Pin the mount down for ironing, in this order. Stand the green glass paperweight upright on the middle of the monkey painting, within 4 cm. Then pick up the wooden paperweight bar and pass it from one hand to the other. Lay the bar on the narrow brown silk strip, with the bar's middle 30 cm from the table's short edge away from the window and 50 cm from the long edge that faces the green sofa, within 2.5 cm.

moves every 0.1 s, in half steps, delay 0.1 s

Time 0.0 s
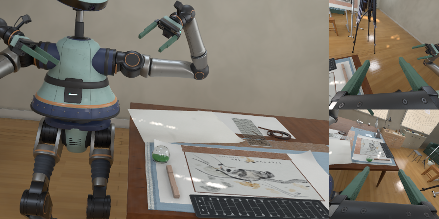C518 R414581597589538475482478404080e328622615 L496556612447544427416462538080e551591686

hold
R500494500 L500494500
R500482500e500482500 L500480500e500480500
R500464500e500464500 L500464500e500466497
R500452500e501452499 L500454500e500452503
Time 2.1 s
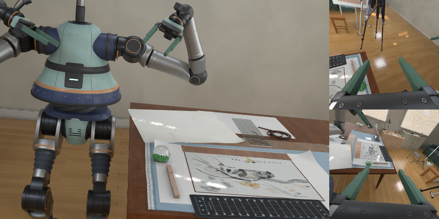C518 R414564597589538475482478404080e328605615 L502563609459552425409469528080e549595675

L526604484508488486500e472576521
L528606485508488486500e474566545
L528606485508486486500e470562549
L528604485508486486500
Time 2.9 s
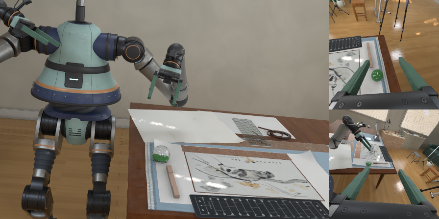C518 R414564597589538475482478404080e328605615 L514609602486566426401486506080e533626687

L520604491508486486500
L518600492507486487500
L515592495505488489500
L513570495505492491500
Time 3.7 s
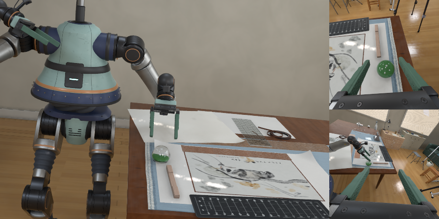C518 R414564597589538475482478404080e328605615 L519640600505572431400500492080e519635702

hold
L499518499
L497538500
L499552499
L500556497
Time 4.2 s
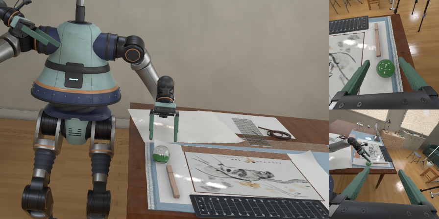C518 R414564597589538475482478404080e328605615 L519644599505572431400500492080e517636704

L500554494
L498548493497500500500
L500540494
L501534496500500500500
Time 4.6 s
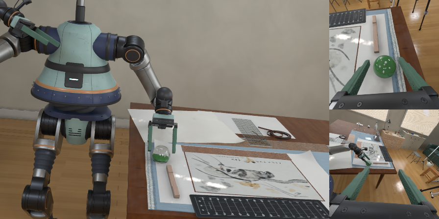C518 R414564597589538475482478404080e328605615 L519656598505572430400500492080e512637707

L501520496
hold
hold
L500498500500500500460
L500498500500500500460
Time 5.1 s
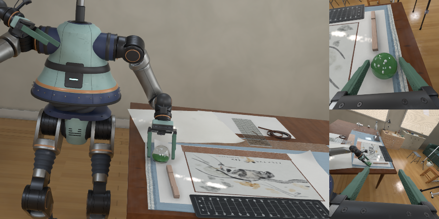C518 R414564597589538475482478404080e328605615 L519661598505572431400500492080e511638708

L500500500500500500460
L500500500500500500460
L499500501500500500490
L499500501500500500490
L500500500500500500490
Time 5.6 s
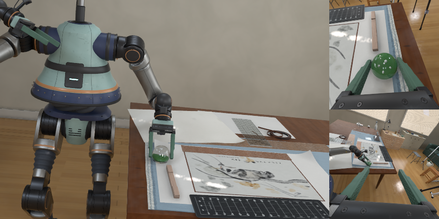C518 R414564597589538475482478404080e328605615 L519661598506572430400500492069e511638708

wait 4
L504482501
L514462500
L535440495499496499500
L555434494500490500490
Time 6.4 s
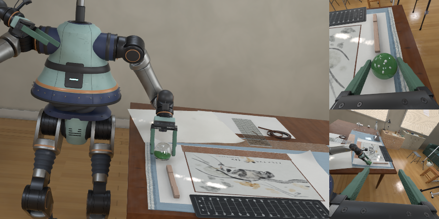C518 R414564597589538475482478404080e328605615 L522655597506572430400500492070e513637707

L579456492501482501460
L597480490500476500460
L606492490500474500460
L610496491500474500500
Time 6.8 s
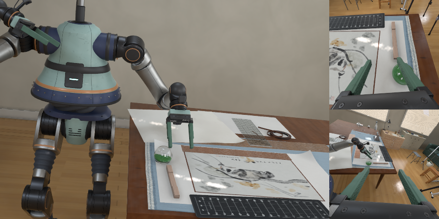C518 R414564597589538475482478404080e328605615 L540647596515572432403500478067e520635701

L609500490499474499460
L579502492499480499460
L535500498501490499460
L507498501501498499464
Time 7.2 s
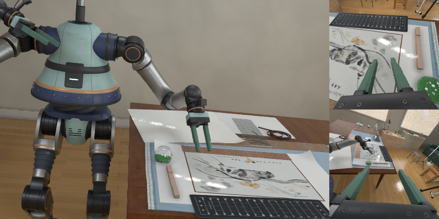C518 R414564597589538475482478404080e328605615 L559647594526572435407499463031e524633696

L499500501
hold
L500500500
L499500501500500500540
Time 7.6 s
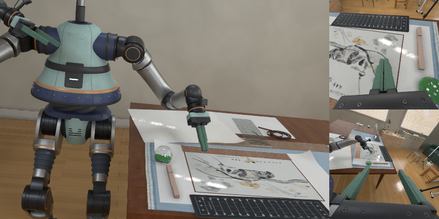C518 R414564597589538475482478404080e328605615 L559647594526572436407500463000e524633695

L484498502500502500540
L465496505500504500540
L441492510500506500540
L421490514500508500540
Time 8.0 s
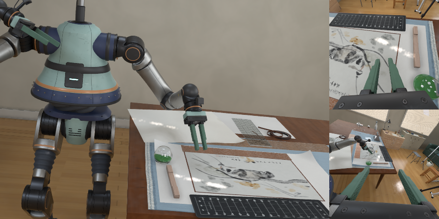C518 R414564597589538475482478404080e328605615 L554646595525572435407500464026e523633696

L409490518500508500540
L403488519500508500540
L407488517500510500500
L416490514501510501500
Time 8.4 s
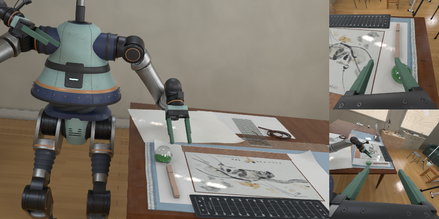C518 R414564597589538475482478404080e328605615 L534643599521572433405501470062e519636700

L435494510501506501500
L456494506500504500500
L477496504
hold
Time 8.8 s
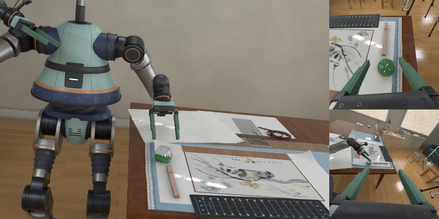C518 R414564597589538475482478404080e328605615 L521642601518572433403501474080e516637701

hold
hold
hold
L503518497
L503538494499502501500
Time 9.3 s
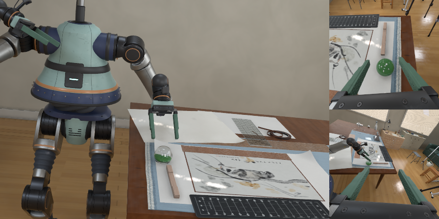C518 R414564597589538475482478404080e328605615 L521642601518572433403501475080e516637701

L501550493
L503552491
L503550491
L501546493
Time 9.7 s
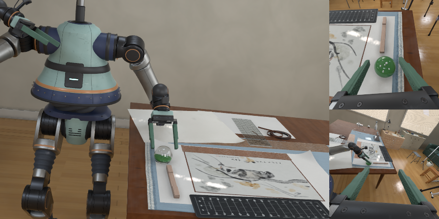C518 R414564597589538475482478404080e328605615 L522653599517572432403500475080e512638705

L501540496
L501532496
L501518496
hold
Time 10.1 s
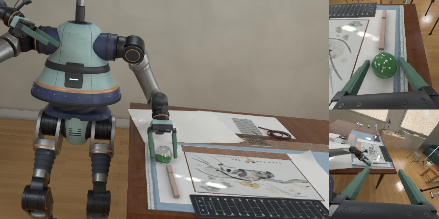C518 R414564597589538475482478404080e328605615 L522661598517572432403500475080e509639707

L500500500
L500500500500500500460
L500500500500500500460
L500500500500500500460
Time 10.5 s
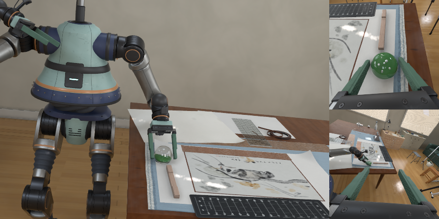C518 R414564597589538475482478404080e328605615 L522661598517572432403500476074e509639707

L500500500500500500460
L500500500500500500490
L500500500500500500490
L500500500500500500490
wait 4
L506482500
L514462500
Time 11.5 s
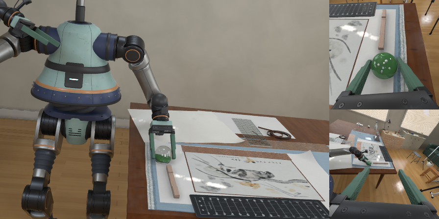C518 R414564597589538475482478404080e328605615 L522661598517572433403500476068e509639707

L532442495500496500500
L552432494500492500500
L576448492500488500500
L595472493500484500500
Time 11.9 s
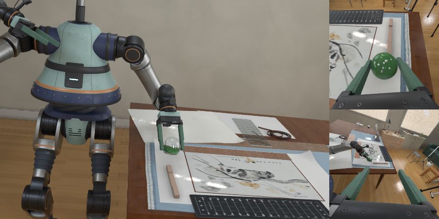C518 R414564597589538475482478404080e328605615 L533648597520572434404499470068e517636701

L604488491499480499500
L606494490499480499500
L604498491499480499500
L606496493499478499500
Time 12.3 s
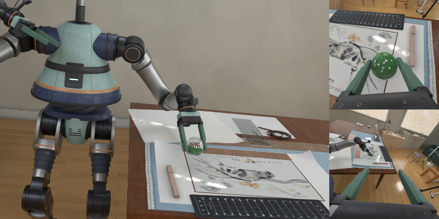C518 R414564597589538475482478404080e328605615 L553647595528572437409499459068e521634697

L607496491500478500500
L604496491500480500500
L604498491500480497500
L604498491500480497500
